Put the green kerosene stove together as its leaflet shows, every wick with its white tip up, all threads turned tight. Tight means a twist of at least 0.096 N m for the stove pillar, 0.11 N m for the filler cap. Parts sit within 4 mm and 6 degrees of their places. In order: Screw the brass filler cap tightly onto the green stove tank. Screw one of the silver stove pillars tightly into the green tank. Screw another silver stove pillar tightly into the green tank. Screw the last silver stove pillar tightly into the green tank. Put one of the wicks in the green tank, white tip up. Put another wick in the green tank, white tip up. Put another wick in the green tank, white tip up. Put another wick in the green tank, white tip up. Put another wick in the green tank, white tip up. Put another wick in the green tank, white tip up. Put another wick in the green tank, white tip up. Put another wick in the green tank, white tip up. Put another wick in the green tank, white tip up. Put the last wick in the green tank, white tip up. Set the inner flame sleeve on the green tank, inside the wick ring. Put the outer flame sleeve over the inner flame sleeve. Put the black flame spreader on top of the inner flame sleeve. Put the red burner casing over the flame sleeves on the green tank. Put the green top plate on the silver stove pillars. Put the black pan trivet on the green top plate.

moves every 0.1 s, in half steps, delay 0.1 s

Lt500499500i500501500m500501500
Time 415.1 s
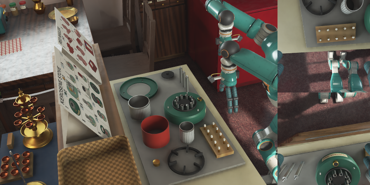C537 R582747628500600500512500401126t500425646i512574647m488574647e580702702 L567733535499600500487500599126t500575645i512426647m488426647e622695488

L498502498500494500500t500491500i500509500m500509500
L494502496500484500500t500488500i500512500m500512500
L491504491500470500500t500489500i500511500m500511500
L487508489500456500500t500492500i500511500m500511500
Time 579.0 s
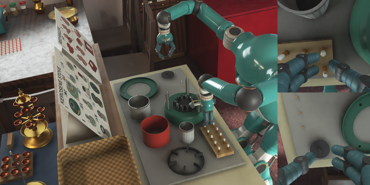C537 R510764681500600500402500480025t500478646i512520647m488520647e560717735 L551792568500600500488500599013t500516645i512486647m488485646e579710503

L498524496
L498528498
L500524500
L500514500
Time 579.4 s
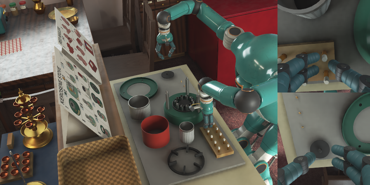C537 R510764681500600500402500480025t500478646i512520647m488520647e560717735 L550797568500600500488500599013t500516645i512486647m488485646e578713503

hold
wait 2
Lt500496500i500505500m500504500
hold
Lt500495500i500505500m500504500
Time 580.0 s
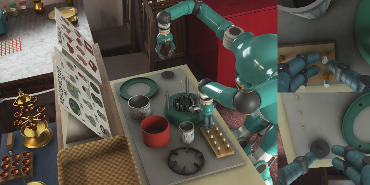C537 R510764681500600500402500480025t500478646i512520647m488520647e560717735 L550798568500600500488500599010t500514645i512487647m488487646e578713503

Lt500496500i500505500m500504500
Lt500495500i500503500m500504500
Lt500501500i500500499m500504500
Li500500499m500505500
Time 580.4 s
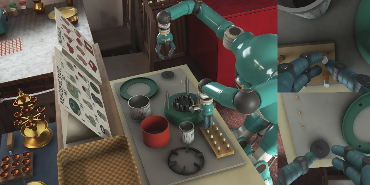C537 R510764681500600500402500480025t500478646i512520647m488520647e560717735 L550798568500600500488500599002t500510646i512490648m488492646e578713503

Lt500497499i500504499m500501500
Lt500493498i500505499m500501499
Lt500494498i500505498
L500488500498498500500i500506498
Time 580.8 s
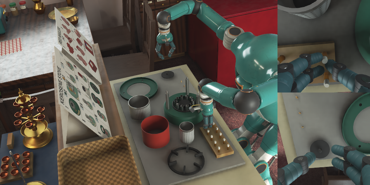C537 R510764681500600500402500480025t500478646i512520647m488520647e560717735 L550798568500600500488500599000t500509645i512490647m488494646e578713503

L500468500498494500500t500497499
L496438504500488502500
L489408509500484502500e520452506
L474404526500480500500e504450524
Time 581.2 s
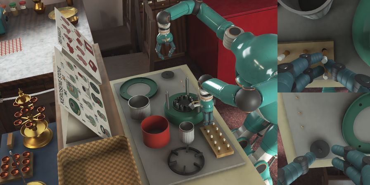C537 R510764681500600500402500480025t500478646i512520647m488520647e560717735 L550788568500600500481500598000t500509645i512490647m488494646e581706503

L452420553500476498500e476458554
L434446575500476498500
L423470586500478500500
L417488588500478500500
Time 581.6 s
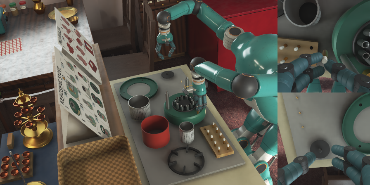C537 R510764681500600500402500480025t500478646i512520647m488520647e560717735 L538772581500600500465500594000t500509646i512490647m488494646e572701519

L417498588500480500500
L430508577500482502500
L452520553500484502500
L474522526500490502500
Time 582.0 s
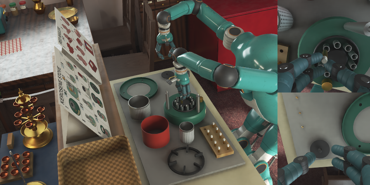C537 R510764681500600500402500480025t500478646i512520647m488520647e560717735 L522772599501600500451501587000t500509646i512490647m488494646e562705538

L489512509
hold
hold
hold
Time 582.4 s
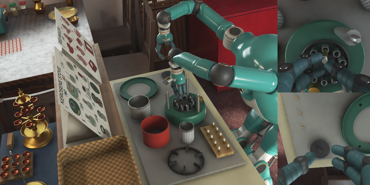C537 R510764681500600500402500480025t500478646i512520647m488520647e560717735 L520774601500600500449500586000t500509646i512490647m488494646e561706539

L500510500
L500520500e498502504
L500526500
L500526502
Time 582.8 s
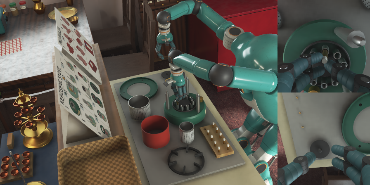C537 R510763681500600500402500480025t500478646i512520647m488520647e560717735 L520778601500600500449500586000t500509646i512490647m488494646e560706540

L502526502500498500500
L502522504
L500512502
L500504500
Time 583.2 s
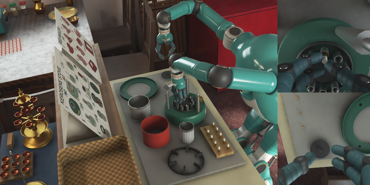C537 R510764681500600500402500480025t500478646i512520647m488520647e560717735 L520783601500600500448500586000t500509646i512490647m488494646e560708540

hold
hold
Lt500498499i500505498
L500498500t500499500i500502500
Lt500501500i500499500m500499500
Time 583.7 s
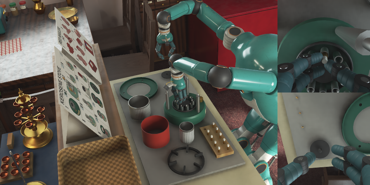C537 R510764681500600500402500480025t500478646i512520647m488520647e560717735 L520783601500600500448500586000t500510646i512490647m488494646e560708540

L500494500500502500500t500502500i500498500m500497500
L500480498500504500500t500503499i500497499m500496500
L507466490500508500500t500504499i500496499m500495500
L527464464500516500500t500504500i500496500m500494501
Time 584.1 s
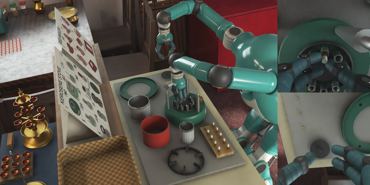C537 R510764681500600500402500480025t500478646i512520647m488520647e560717735 L520779601500600500450500587005t500512645i512488647m488492645e561706539

L549474436500522500500i500497500m500495501
L560500418502522500500i500499500m500496501
L565526417500520500500e543500411
L565540417500518498500e544506419
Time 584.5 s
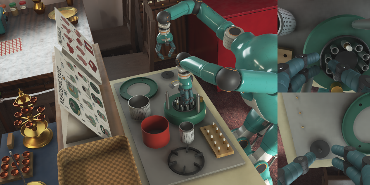C537 R510764681500600500402500480025t500478646i512520647m488520647e560717735 L531777586499600500464499593013t500515646i512485647m488486646e569704520

L563540417500518498500
L562540418500518500500
L562542420500516500500
L554546428500516498500
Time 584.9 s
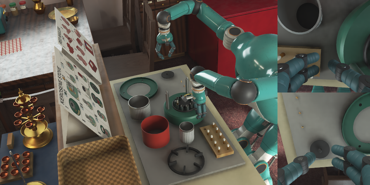C537 R510764681500600500402500480025t500478646i512520647m488520647e560717735 L545786568499600500477500597013t500516646i512485647m488486647e581708502

L545550441498516498500e540522455
L525546468498512500500e518516477
L507536490500506500500e498514496
L500522500
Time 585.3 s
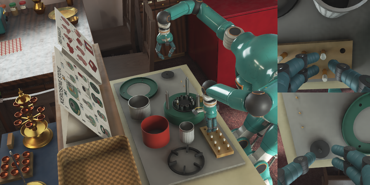C537 R510763681500600500402500480025t500478646i512520647m488520647e560717735 L553796558500600500487500599013t500516646i512485647m488486647e586712496

hold
hold
hold
Lt500495500i500506500m500505500
hold
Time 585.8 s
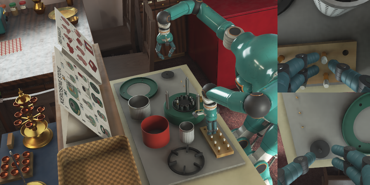C537 R510764681500600500402500480025t500478646i512520647m488520647e560717735 L553798558500600500487500599013t500515646i512485647m488486647e585713496

L500500500500502500500t500495500i500506500m500505500
Lt500495500i500506500m500505500
Lt500499500i500501500m500505500
Lt500499499i500503499m500503500
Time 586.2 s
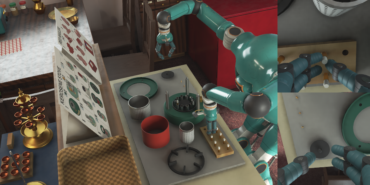C537 R510764681500600500402500480025t500478646i512520647m488520647e560717735 L553798558500600500488500599002t500510646i512490648m488492647e585713496

Lt500496498i500505498m500501499
Lt500495498m500501499
L500488500500494500500t500495498i500505498
L500468500500486500500i500506498
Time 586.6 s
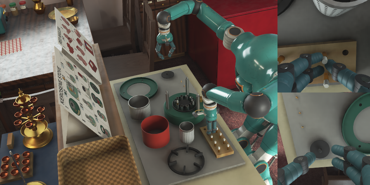C537 R510764681500600500402500480025t500478646i512520647m488520647e560717735 L553797558500600500486500599000t500510645i512490647m488494646e586712496

L496442504500476500500
L489416513500464500500
L475408532498454500500e494450532
L462418557498448500500e470448556
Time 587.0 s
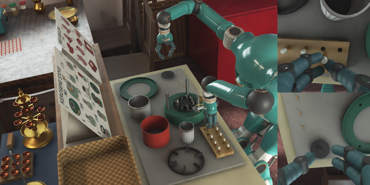C537 R510764681500600500402500480025t500478646i512520647m488520647e560717735 L550780561499600500461500592000t500509645i512490648m488494646e587704499

L448436576500448500500
L439454586500450500500
L435464591500452500500
L435468591500454500500e446480598
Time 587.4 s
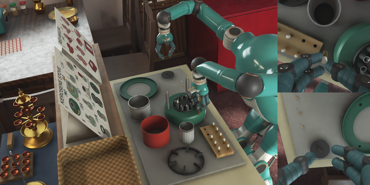C537 R510764681500600500402500480025t500478646i512520647m488520647e560717735 L539770577500600500432500574000t500509645i512490648m488494646e575698517

L435470593500454500500e454482601
L435472591500454500500e460490603
L437492587500448500500
L442526580500440502500
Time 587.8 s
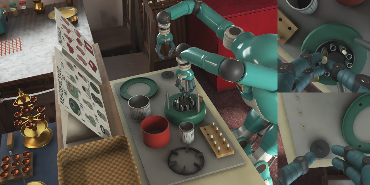C537 R510764681500600501402500480025t500478646i512520647m488520647e560717735 L523764600501600499408501540000t500509645i512490648m488494646e566696540

L457550559500444502500
L480554527500460502500
L493542508502478502500
L498518500502492502500
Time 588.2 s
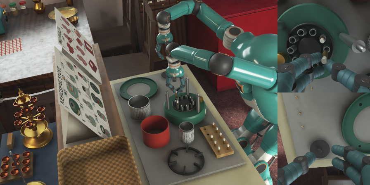C537 R510764681500600500402500480025t500478646i512520647m488520647e560717735 L518773608501600499401501511000t500509645i512490648m488494646e561701549

hold
hold
hold
L500508500
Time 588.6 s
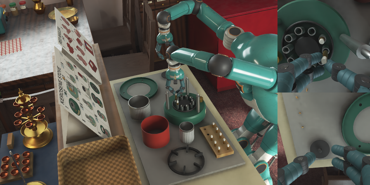C537 R510764681500600500402500480025t500478646i512520647m488520647e560717735 L517775608500600500400500509000t500509645i512490648m488494646e561701549

L500516502
L498522502
L498526500
L498528502
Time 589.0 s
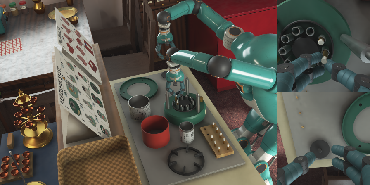C537 R510764681500600500402500480025t500478646i512520647m488520647e560717735 L517779608500600500400500509000t500509645i512490648m488494646e560703549

L496526506
L496516504
hold
L500500500
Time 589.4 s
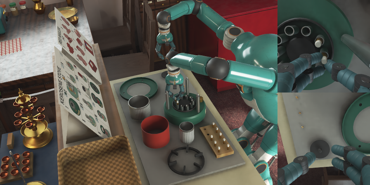C537 R510764681500600500402500480025t500478646i512520647m488520647e560717735 L516783609500600500400500509000t500509645i512490648m488494646e559705550

hold
Lt500498500i500505498
Lt500499500i500502499
L500498500t500501500i500499500m500499500
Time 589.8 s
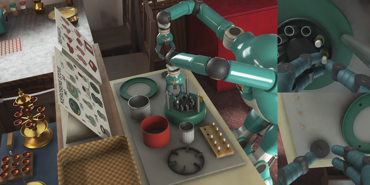C537 R510764681500600500402500480025t500478646i512520647m488520647e560717735 L517783609500600500400500509000t500510646i512490648m488494646e559705550

Lt500502499i500498500m500497500
L500494500t500503499i500497500m500496500
L500478500500508500500t500504500i500496500m500495500
L502458496500518500500t500504500i500495499m500494500
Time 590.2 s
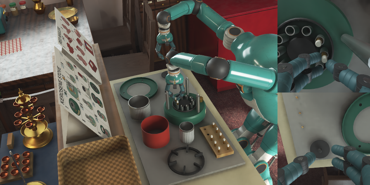C537 R510764681500600500402500480025t500478646i512520647m488520647e560717735 L517780609500600500401500511007t500513645i512487648m488491646e560704550

L511436481500536500500i500497499
L525426462500552500500i500499499m500496501
L541454435500554500500e530470428
L555498416500552498500e533484408
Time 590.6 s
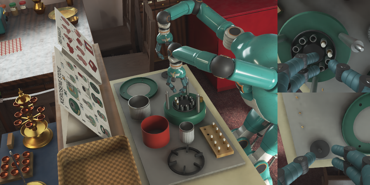C537 R510764681500600500402500480025t500478646i512520647m488520647e560717735 L522768601499600500410500544013t500516645i512485646m488486646e564698540

L559524408500548498500
L559534408500544500500
L557536408500542500500
L557534410500542498500
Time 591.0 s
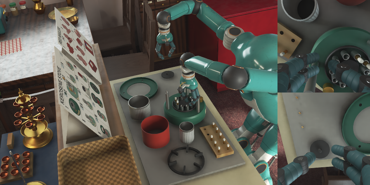C537 R510764681500600500402500480025t500478646i512520647m488520647e560717735 L535774580499600500431499572013t500516645i512485646m488485647e573700518

L559536410500542498500e555518416
L559538410500540498500e562518420
L559540410500542500500
L555544414500544500500
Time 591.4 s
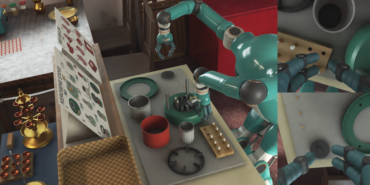C537 R510764681500600500402500480025t500478646i512520647m488520647e560717735 L548783560500600501457499590013t500516645i512485646m488485647e587705499

L545554429498542498500
L534562448498538498500
L518554473500530500500
L507542490500518500500e498512496
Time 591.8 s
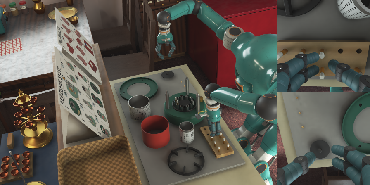C537 R510764681500600500402500480025t500478646i512520647m488520647e560717735 L555795548500600500484500599013t500516645i512485646m488485647e595712490

L500522498500508500500
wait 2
L500500500
Lt500497500i500504500m500504500
Lt500496500m500505500
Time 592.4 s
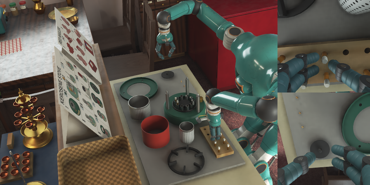C537 R510764681500600500402500480025t500478646i512520647m488520647e560717735 L556798548500600500488500599013t500516645i512485646m488485647e595713490

Lt500496500i500505500m500505500
Lt500496500i500505500m500505500
Lt500496500i500505500m500505500
Lt500501500i500501500m500505500
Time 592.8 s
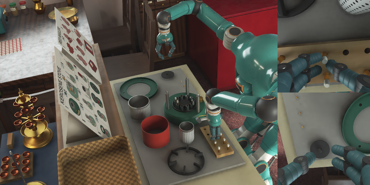C537 R510764681500600500402500480025t500478646i512520647m488520647e560717735 L556798548500600500488500599003t500511645i512490647m488491647e595713490

Lt500498499i500502499m500502499
Lt500497498i500503498
L500496500t500495499i500504499m500501499
L500478500t500496499i500504499
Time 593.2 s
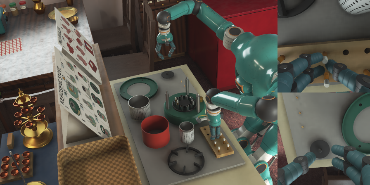C537 R510764681500600500402500480025t500478646i512520647m488520647e560717735 L556797548500600500488500599001t500510645i512490647m488495646e595713490

L500452500
L498422502i500505498
L496398506
L486392523500492500500e504452520
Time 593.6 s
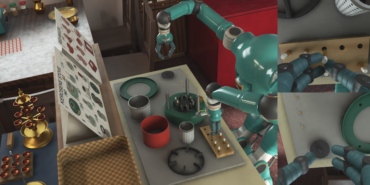C537 R510764681500600500402500480025t500478646i512520647m488520647e560717735 L555784548500600500488500599000t500510645i512490647m488495646e599707490

L474402546498484498500
L460432575498476498500
L448464598500470500500
L444484606500466500500e419472590
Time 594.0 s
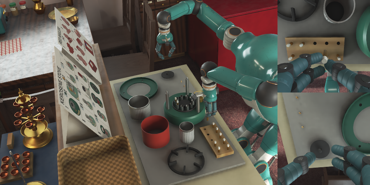C537 R510764681500600500402500480025t500478646i512520647m488520647e560717735 L549766561500600500474500596000t500510645i512490647m488495646e588698502

L444492608500466500500e424476599
L441496610500466502500e430484603
L442496608500466502500e440492602
L442496608500464500500e448498608
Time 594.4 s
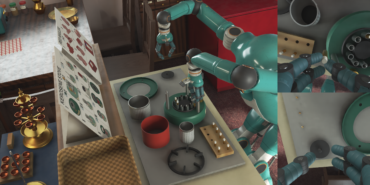C537 R510763681500600500402500480025t500478646i512520647m488520647e560717735 L536764585500600499449501586000t500510645i512490647m488495646e572694525

L444500606500466500500e455504611
L446516604500468502500
L451536593502470502500
L467550560502480502500
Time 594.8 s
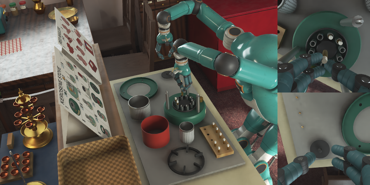C537 R510764681500600500402500480025t500478646i512520647m488520647e560717735 L522767611501600499427501569000t500510645i512490647m488495646e563698549

L486550525500492502500
L496532506
L500510500502500500500
R500500500 L500500500502500500500
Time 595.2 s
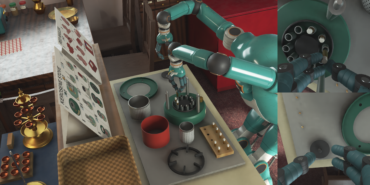C537 R510764681500600500402500480025t500478646i512520647m488520647e560717735 L520774614500600499425501566000t500510645i512490647m488495646e561702553

L500500500
hold
L500506498
L500514498
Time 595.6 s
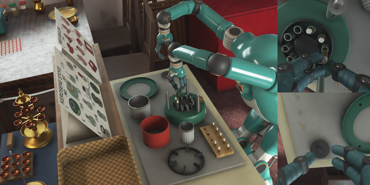C537 R510764681500600500402500480025t500478646i512520647m488520647e560717735 L521775614500600500425500566000t500510645i512490647m488495646e560702553

L498524498
L498528500
L500528504
L502526506
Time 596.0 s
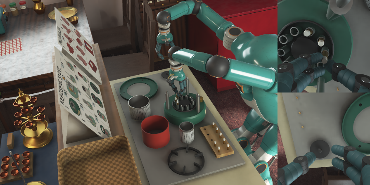C537 R510764681500600500402500480025t500478646i512520647m488520647e560717735 L520780614500600500425500566000t500510645i512490647m488495646e559705553

L502516504
hold
hold
Lt500498500i500504499
L498498500t500499500i500501500
